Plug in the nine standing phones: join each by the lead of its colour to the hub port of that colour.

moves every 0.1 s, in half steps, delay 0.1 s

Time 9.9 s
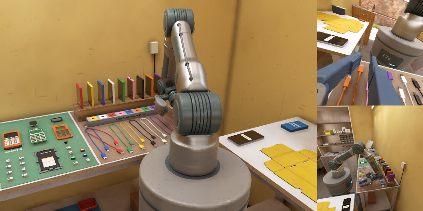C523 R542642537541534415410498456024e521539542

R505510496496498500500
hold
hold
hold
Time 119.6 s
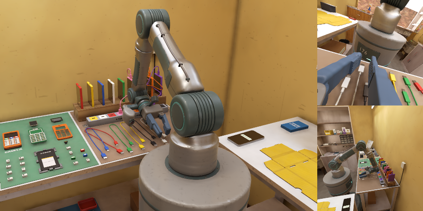C523 R508643519541533415411498455023e498537535

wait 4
R503498499
hold
hold
hold
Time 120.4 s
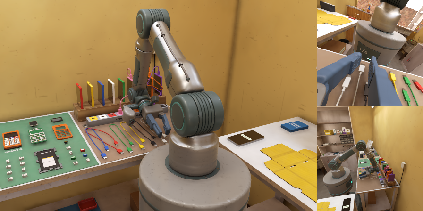C523 R508643519541533415410497456023e498537535

R507512500500498500500
R511526502
R510530503
R504522500
R501514498
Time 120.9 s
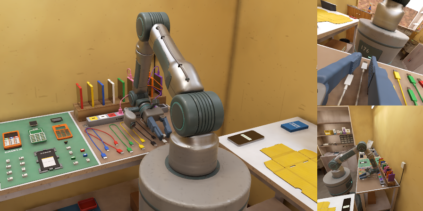C523 R510648520542533415411497455023e498541537

R501510498
R501506498
hold
hold
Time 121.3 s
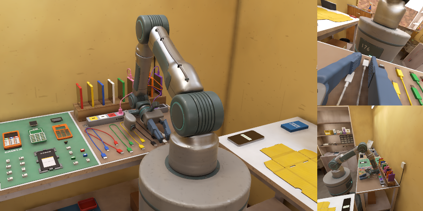C523 R509650520542533415411498455023e497543538

R504502498502500501476
hold
hold
hold
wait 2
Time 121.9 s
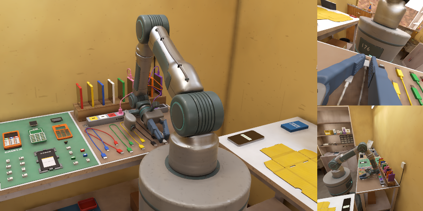C523 R510650520542533415411497455014e498542538

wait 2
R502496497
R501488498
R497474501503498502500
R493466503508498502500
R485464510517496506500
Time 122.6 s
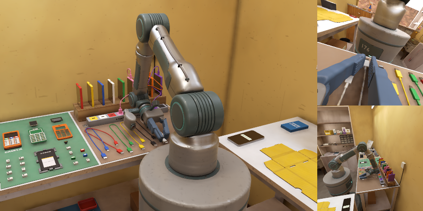C523 R509647520542535416411497454014e498538535

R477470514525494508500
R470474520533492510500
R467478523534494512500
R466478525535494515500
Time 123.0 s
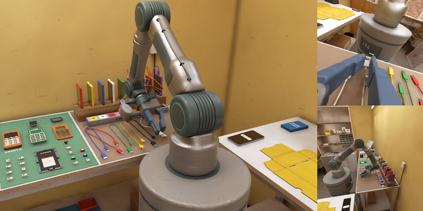C523 R504642523543552426413502450014e497525525

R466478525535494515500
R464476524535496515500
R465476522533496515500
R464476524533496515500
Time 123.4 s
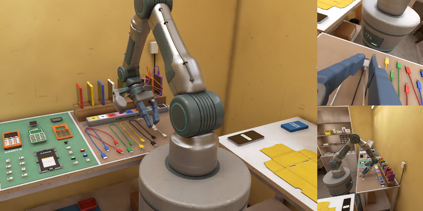C523 R496637528539572443415505448014e499514514

R463478526533496516500
R456482530533496518500
R449486534535496519500
R443490536535496520500
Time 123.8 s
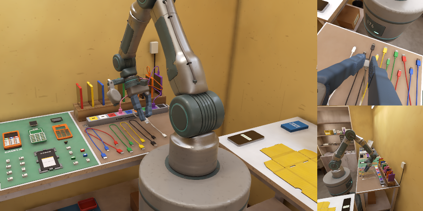C523 R488634534532587462416508447014e501506504

R439492539534498522500
R435492541534498522500
R436492541534498525500
R434492540532498524500
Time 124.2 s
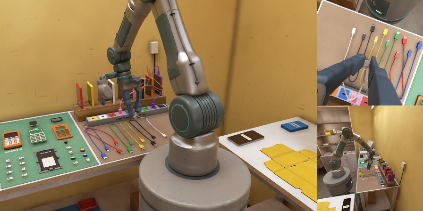C523 R475633543519597485415509448014e501502497

R436492541529498525500
R434492539528500524500
R434492539528500524500
R437492539528500524500
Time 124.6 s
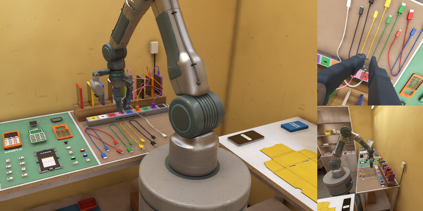C523 R461632551504600505414505449014e501501494

R438494537525500525500
R441502535521502522500
R448510532516502519500
R457520526514502515500
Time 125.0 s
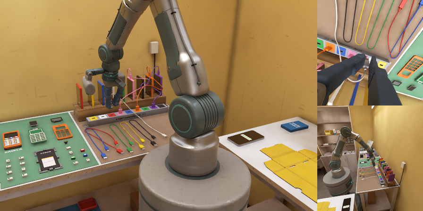C523 R449632559489597521413501450014e499502494

R466526519511502513500
R477522512507502511500
R487514506
R496504503503500504500
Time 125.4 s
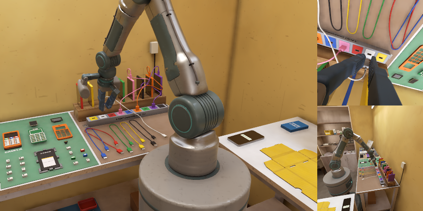C523 R442637563481594527413497451014e495505497

hold
hold
hold
hold
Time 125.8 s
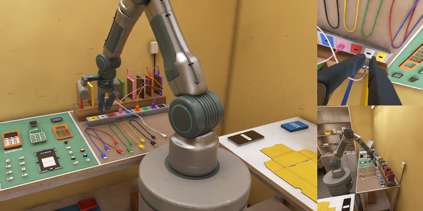C523 R442637563480594528413496451014e495505497

hold
R501508494499500502500
R501518489497502505500
R501522489
R503516495
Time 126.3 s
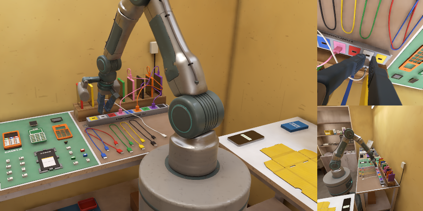C523 R442640562479594527413494452014e494506499

R501512498
R501508498
R501508498
R502506496
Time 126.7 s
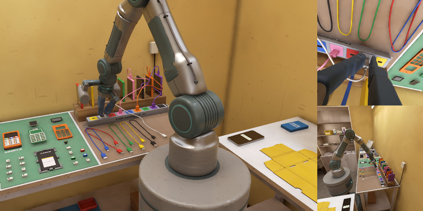C523 R441643562479594527413494452014e493507500

R504506497
hold
hold
hold
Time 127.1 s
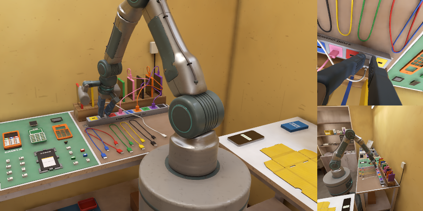C523 R441643562478594527413494452014e493507500

R502506496
R502512496
R502518496
R502522496
R502520496
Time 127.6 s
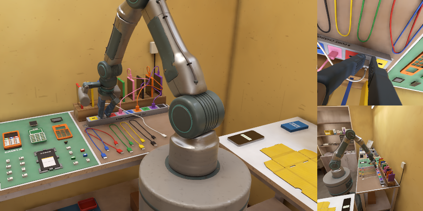C523 R441645562478594528413494452014e492508501

hold
R501510498
R502502496
R501500498
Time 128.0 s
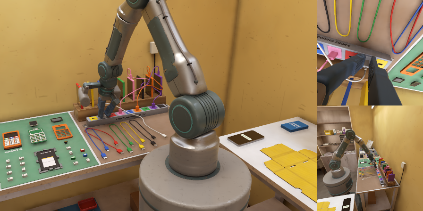C523 R441645562478594527413494452014e492508501

hold
hold
R501500498500500500510
R501500498500500500507
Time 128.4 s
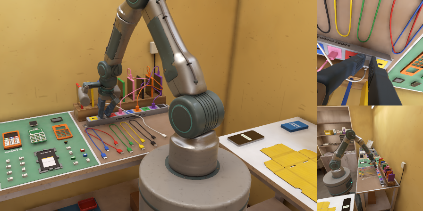C523 R441645562478594527412494452015e492508501

hold
hold
R505492491
R510484481
